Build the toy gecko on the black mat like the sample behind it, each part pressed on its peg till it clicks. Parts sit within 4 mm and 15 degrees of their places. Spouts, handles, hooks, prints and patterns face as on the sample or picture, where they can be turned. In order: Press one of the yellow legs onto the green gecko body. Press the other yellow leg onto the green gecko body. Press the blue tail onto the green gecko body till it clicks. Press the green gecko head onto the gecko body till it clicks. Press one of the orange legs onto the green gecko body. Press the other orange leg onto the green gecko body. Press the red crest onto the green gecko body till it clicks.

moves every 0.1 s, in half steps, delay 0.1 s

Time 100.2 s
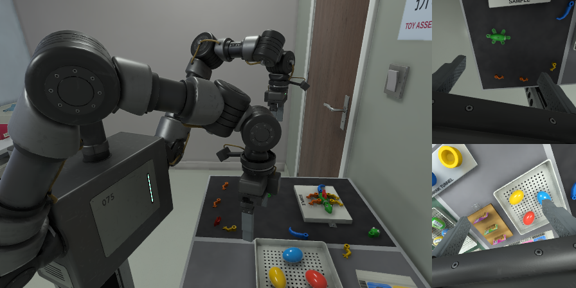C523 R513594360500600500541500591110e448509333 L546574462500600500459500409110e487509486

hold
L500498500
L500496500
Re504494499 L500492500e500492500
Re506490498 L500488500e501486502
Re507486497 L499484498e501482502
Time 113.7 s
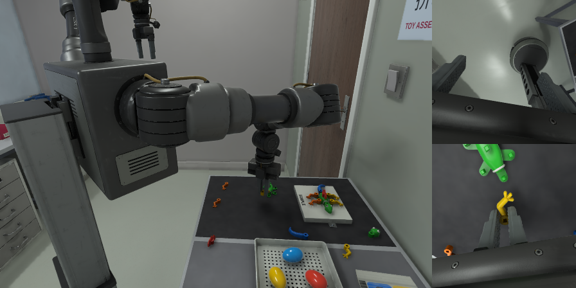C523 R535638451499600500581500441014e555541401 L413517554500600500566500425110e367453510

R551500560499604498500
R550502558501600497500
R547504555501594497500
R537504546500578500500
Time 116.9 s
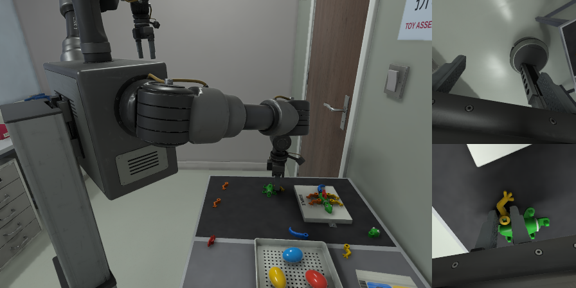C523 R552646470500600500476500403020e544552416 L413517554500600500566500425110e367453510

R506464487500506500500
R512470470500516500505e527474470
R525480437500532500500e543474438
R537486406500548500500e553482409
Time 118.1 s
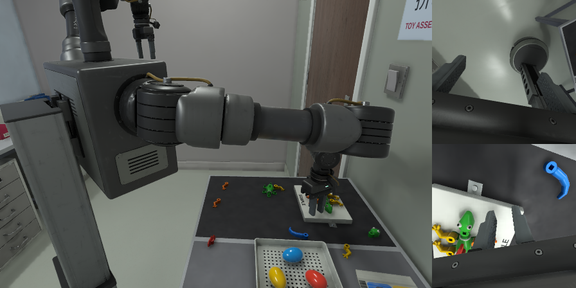C523 R574638415500600500406500467025e564544364 L413517554500600500566500425110e367453510

R547504379500562500500
R541504394500554500500
R531502424498540501500
R518504457498522501500
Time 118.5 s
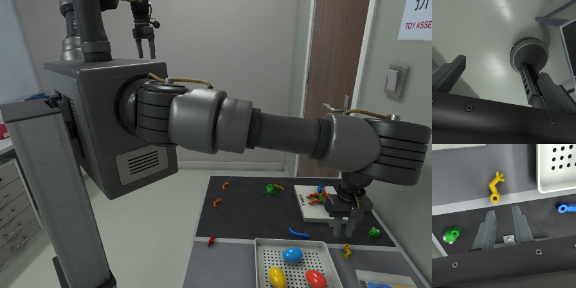C523 R584638391500600500400500509025e562544343 L413517553500600500566500425110e367453510

R506502483500510500500
R502500495
hold
hold
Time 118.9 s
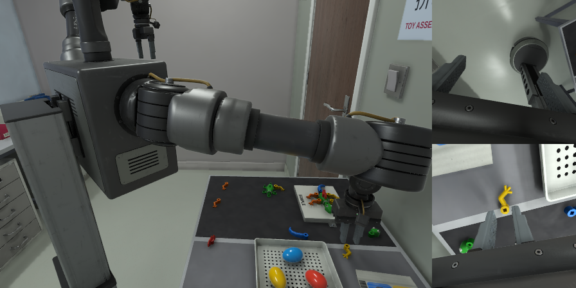C523 R585639387500600500401500516025e561544338 L413517554500600500566500425110e367453510

R501514502
R499526503500498500500
R499532503
R500530500
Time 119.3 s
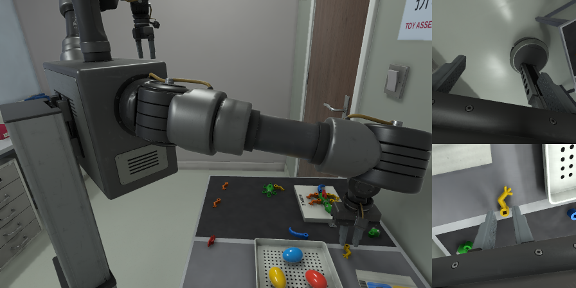C523 R585642388500600500401500515025e561545339 L413517554500600500566500425110e367453510

R500524500
R499518498500500500475
hold
hold
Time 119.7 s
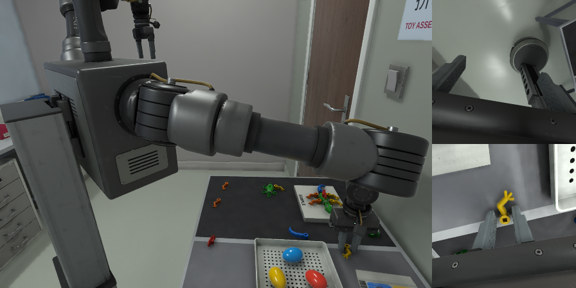C523 R585647388500600500401500515022e561548341 L413517554500600500566500425110e367453510

hold
R500498500
R500488500
R500474500e503480497
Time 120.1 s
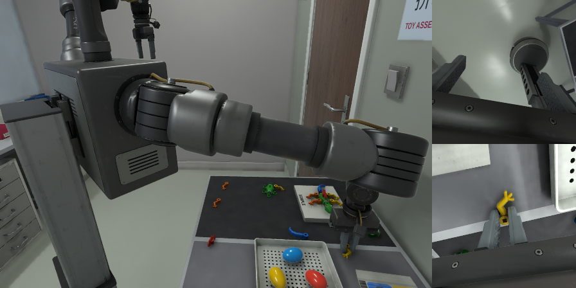C523 R585647388500600500401500515014e561548341 L413517554500600500566500425110e367453510

R500456500
R497448503
R494450511500494500500
R487458527500484500500
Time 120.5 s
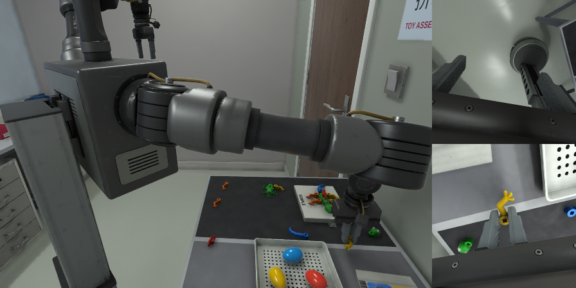C523 R585638388500600500401500515014e561544339 L413517554500600500566500425110e367453510

R472472556498468501500
R460482584498452501500
R452492604500440500500e515488589
R448498610501438502500e512480596
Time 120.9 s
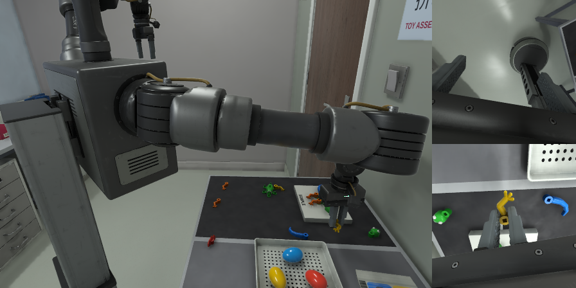C523 R579632401500600500401500487014e563541346 L413517553500600500566500425110e367453510

R445498612500436500500
R444500610500436500500
R446500611500436500500
R446500611500436500500
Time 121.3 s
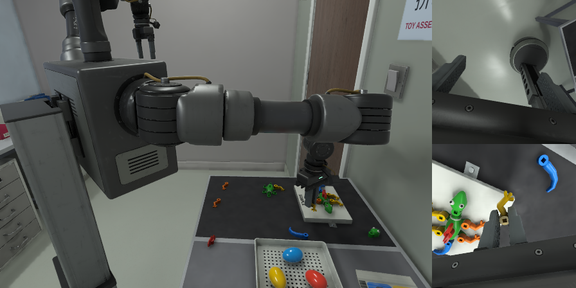C523 R567632425500600499418499443014e564539367 L413517554500600500566500425110e367453510

R446502611502436499500e479494611
R446504611503436501500
R451510605502440499500
R453520595500444500500
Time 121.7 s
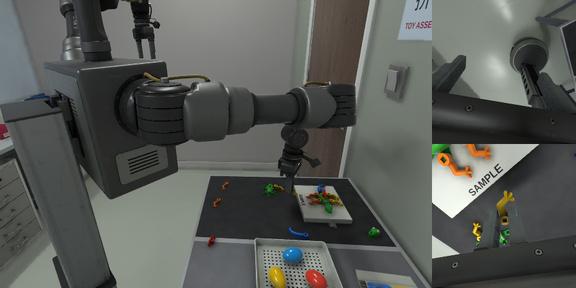C523 R556633448499600500452500412014e560538391 L413517554500600500566500425110e367453510

R466528567500460500500
R481530540502476499500
R493522516502490499500
hold
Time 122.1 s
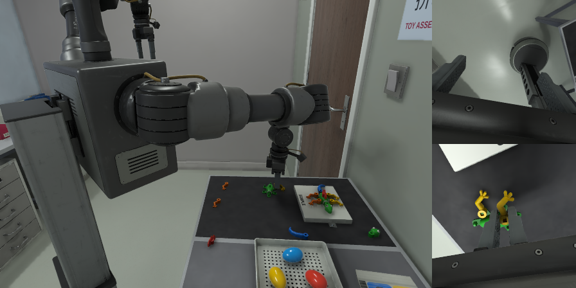C523 R550638461500600500477500403014e552542407 L413517554500600500566500425110e367453510

hold
hold
R500514500
R500528500
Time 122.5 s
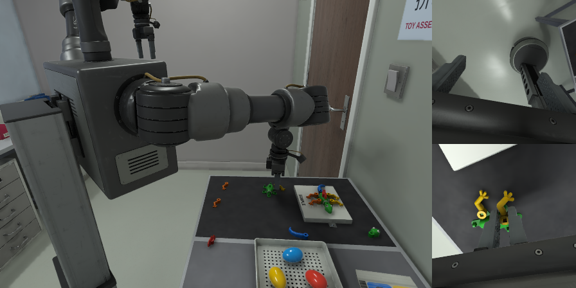C523 R550639461500600500477500403014e552542407 L413517554500600500566500425110e367453510

R499528498
R500518500
R499510498
R499506498
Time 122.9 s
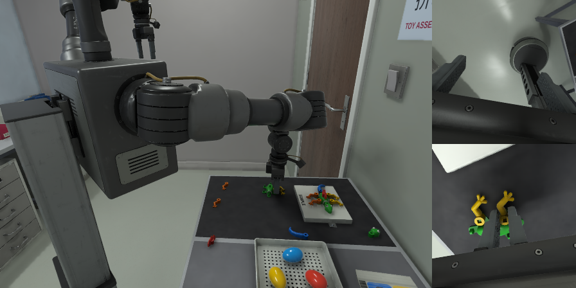C523 R550644461500600500477500403014e551546408 L413517554500600500566500425110e367453510

R501506497
R502508499
R500512500
R498514501
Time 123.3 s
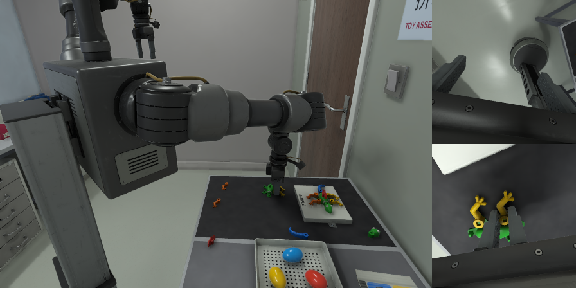C523 R550646461500600500477500403014e551547408 L413517554500600500566500425110e367453510

R500512500
R500510500
hold
hold
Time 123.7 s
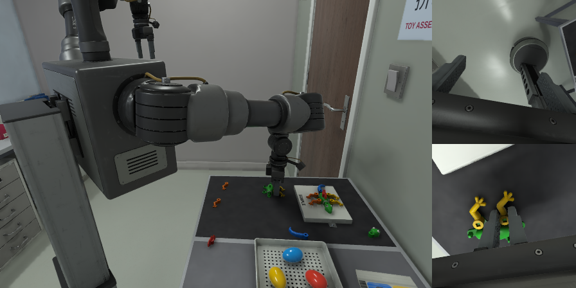C523 R550646461500600500477500403014e550547408 L413517553500600500566500425110e367453510

R500504500
R500500500500500500510
R500500500500500500506
hold
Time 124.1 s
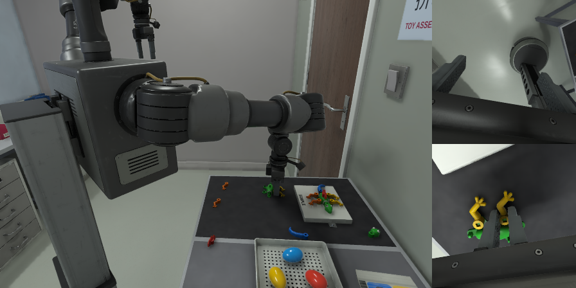C523 R550646461500600500477500403014e551547408 L413517554500600500566500425110e367453510

hold
hold
hold
R500496500
R500482500
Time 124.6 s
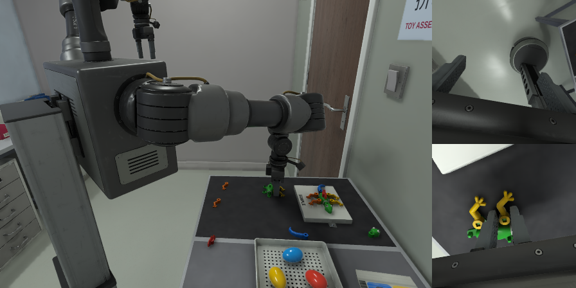C523 R550646461500600500477500403020e551547408 L413517554500600500566500425110e367453510

R500466500
R500452500
R501446497500500500504
R501456485
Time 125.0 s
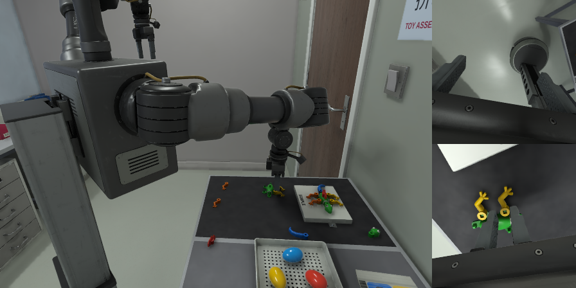C523 R550638461500600500477500403020e552543407 L413517554500600500566500425110e367453510

R505470468500502500500e519472467
R510484432500504500500
R515490400501504502500
R519496377501506502500
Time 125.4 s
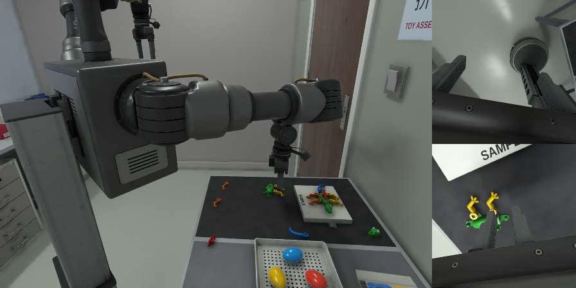C523 R551633451500600500475500403024e557538399 L413517554500600500566500425110e367453510

R522498367498506501500
R520500364498506501500
R518502369500506500500e515490374
R518502375500506500500
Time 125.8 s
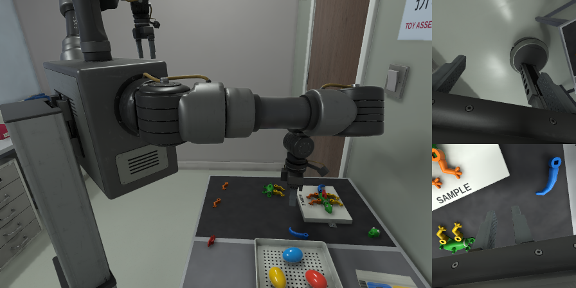C523 R556632423500600500471500404024e564537373 L413517553500600500566500425110e367453510

R516502387498504501500
R511502418
R506504450498502501500
R505502479500502500500
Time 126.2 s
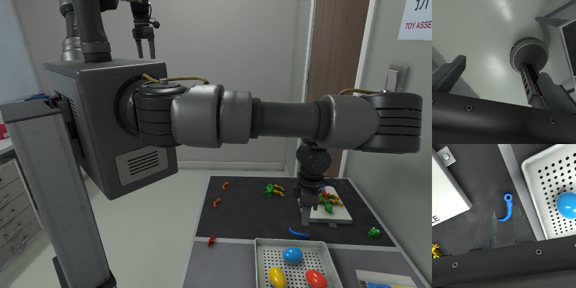C523 R559633403500600500468500405024e564536350 L413517553500600500566500425110e367453510

R500500496
hold
hold
R500512500
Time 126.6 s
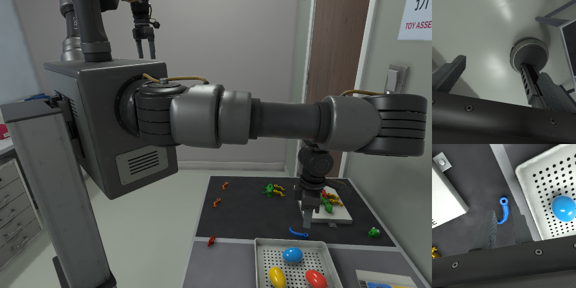C523 R559633401500600500468500405024e564536347 L413517554500600500566500425110e367453510

R500528500
R500540500
R500544500
R500542500
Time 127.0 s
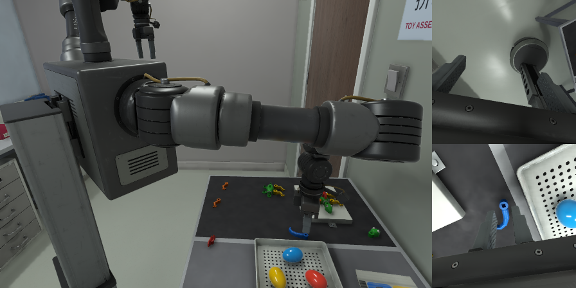C523 R559639401500600500468500405024e564539349 L413517554500600500566500425110e367453510

R500538500
R500528500
R500518500500500500476
hold
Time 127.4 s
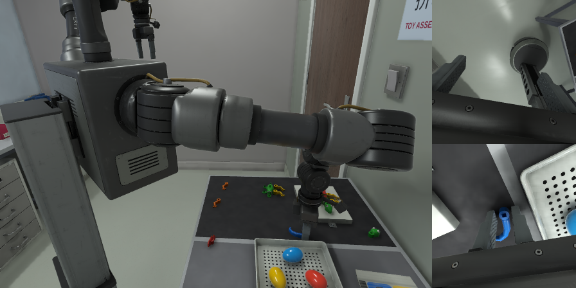C523 R559646401500600500468500405024e563544350 L413517554500600500566500425110e367453510

hold
hold
R500498500
R500486500
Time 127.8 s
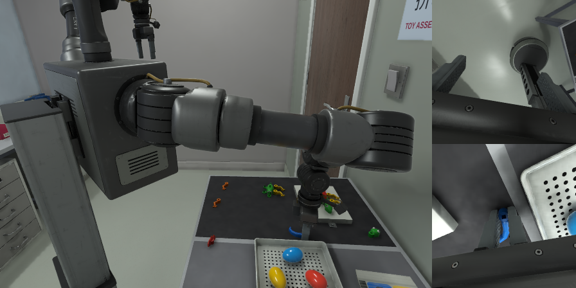C523 R559647401500600500468500405014e563544350 L413517554500600500566500425110e367453510

R500472500
R500458500e503470490
R499450503e503466497
R498450511500506500500
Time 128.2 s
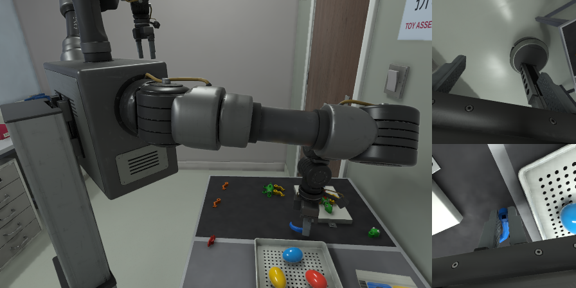C523 R559640401500600500468500405014e564541349 L413517554500600500566500425110e367453510

R496458527500516500500
R493470559500534500500
R488484586498550501500
R484492609498560501500
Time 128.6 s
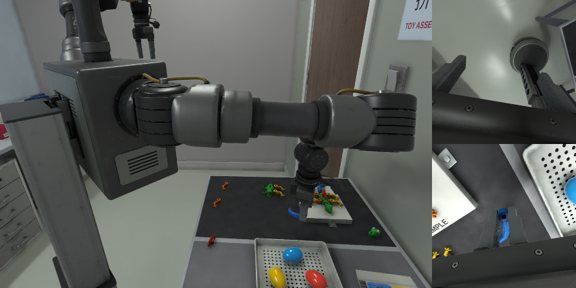C523 R558632410500600500451500413014e565536354 L413517553500600500566500425110e367453510

R483498616500562500500
R481500617500566500500
R482500614500566500500e480508609
R482500614502566499500e473492613
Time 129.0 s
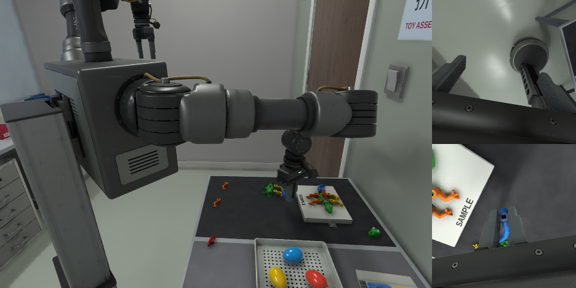C523 R554632434499600499417499444014e563539377 L413517554500600500566500425110e367453510

R485500615501566497500e465492614
R485500615500566500500e457504611
R483504616500566500500e447504613
R484512609502562499500e442510606
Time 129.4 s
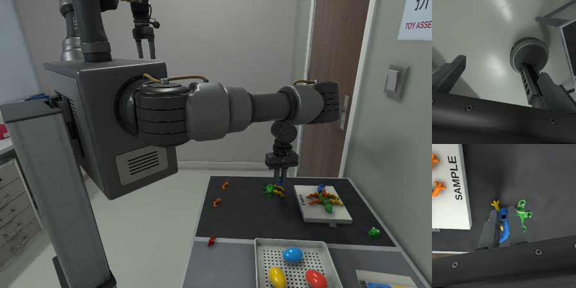C523 R550632458499600499401499490014e556539401 L413517554500600500566500425110e367453510

R486520598501556497500
R490528568502542499500
R496530540502524499500
R499522515
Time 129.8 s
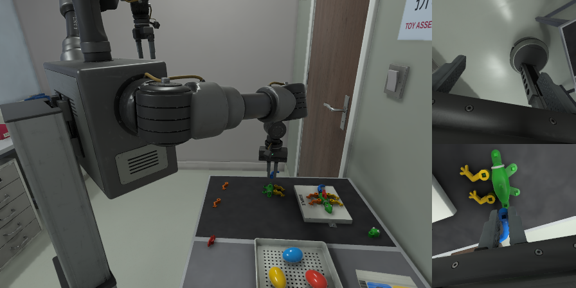C523 R547637477500600500403500525014e543543420 L413517554500600500566500425110e367453510

R501510504500502500500
hold
hold
R499516498500498500500
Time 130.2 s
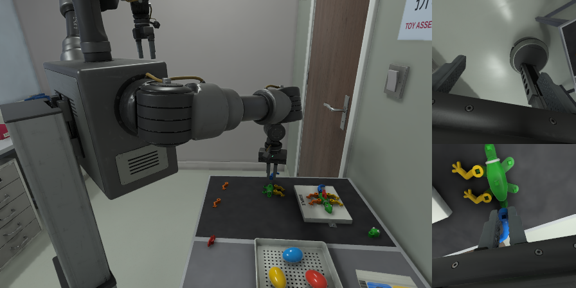C523 R548639478500600500404500527014e540545423 L413517554500600500566500425110e367453510

R500530500
R500528500500498500500
R500518500
R498510501
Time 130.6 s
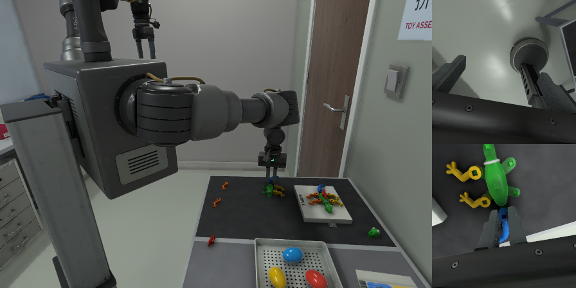C523 R548644478499600500403500526014e539548424 L413517554500600500566500425110e367453510

R498506501
R497506499
R499508498
R501512497
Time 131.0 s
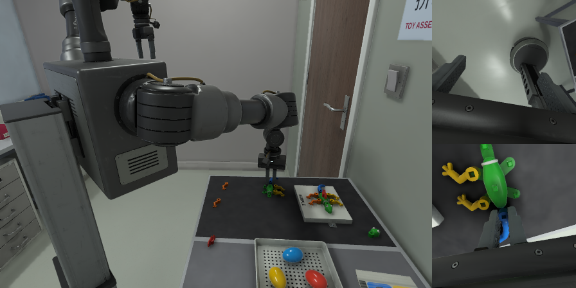C523 R547645478500600500403500526014e538550424 L413517554500600500566500425110e367453510

R502514499
R502512499
hold
hold
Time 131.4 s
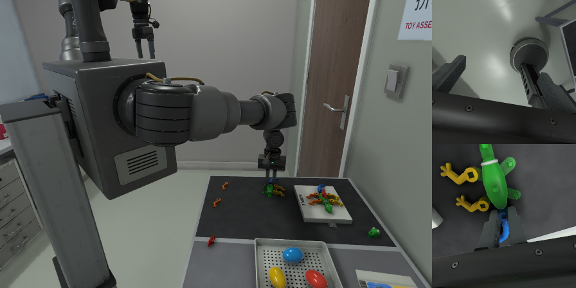C523 R547646478500600500403500526014e538550424 L412517553500600500566500425110e367453510

hold
R502506499
R502500499500500500510
R502500499500500500506
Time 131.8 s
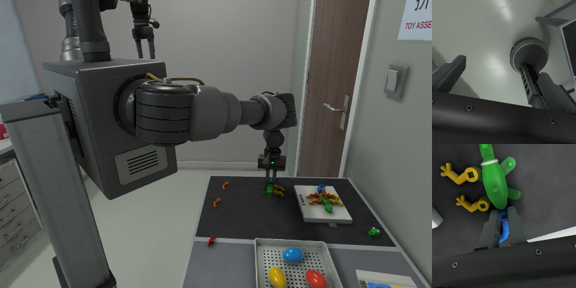C523 R547646478500600500403500526014e538550424 L413517553500600500566500425110e367453510

hold
R499498498
R499496498
R499482498
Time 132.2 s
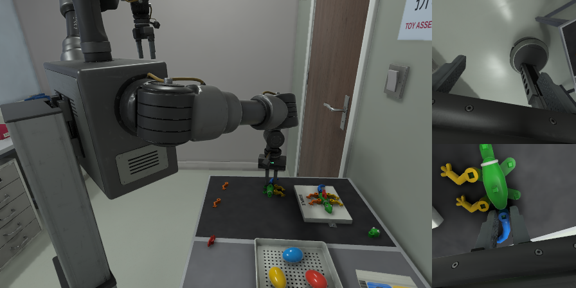C523 R548646478500600500403500526020e538550424 L413517554500600500566500425110e367453510

R500468500
R501452502
R502444499500500500514
R508444488500502500500e522454485
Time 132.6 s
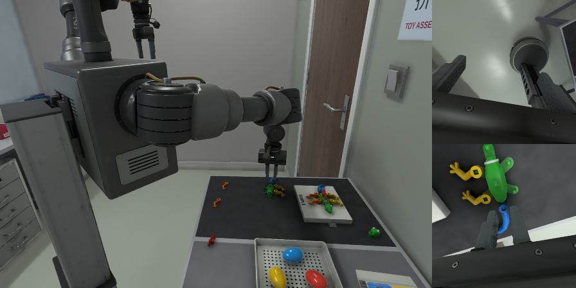C523 R548638478500600500403500526020e540546423 L413517554500600500566500425110e367453510

R520450475500508500500e529448474
R543464449500518500500e542460454
R563478424500526500500
R580490407500530500500
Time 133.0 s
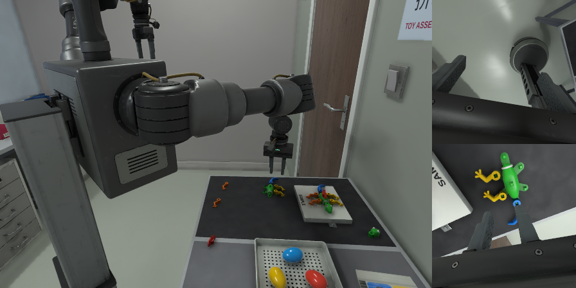C523 R554629471500600500406500535034e546537417 L413517554500600500566500425110e367452510

R586498400501532502500
R586502400499534503500
R584500401498534501500
R582500402500534500500e531496419
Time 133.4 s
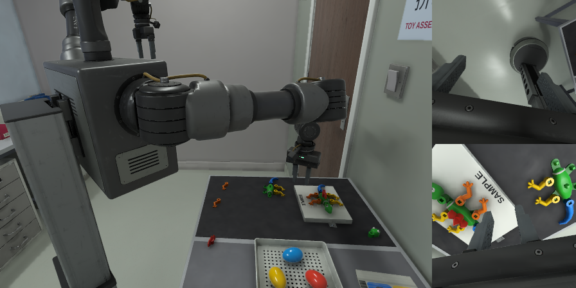C523 R572629450499600500417499556034e557537398 L413517553500600500566500425110e367453510

R584500401500534500500e524494424
R586500400500534500500e519496433
R586500400499532498500
R583506399499532498500
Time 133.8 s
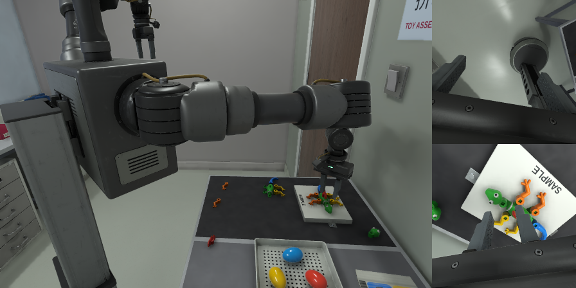C523 R590629429499600500434499575034e563536382 L413517554500600500566500425110e367453510

R584508401500534500500
R582518406500532500500
R573530416500528500500
R552542439499520498500
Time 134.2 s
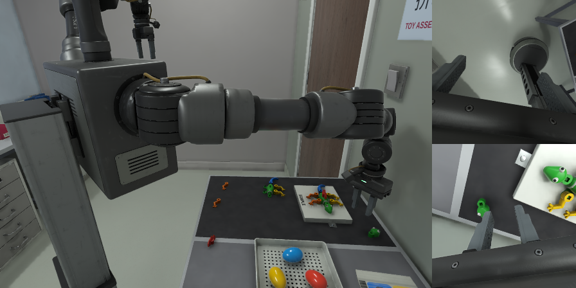C523 R607631409499600501453499588034e564538373 L413517554500600500566500425110e367453510

R531544464497512499500
R514530486
R503510497499502498500
hold
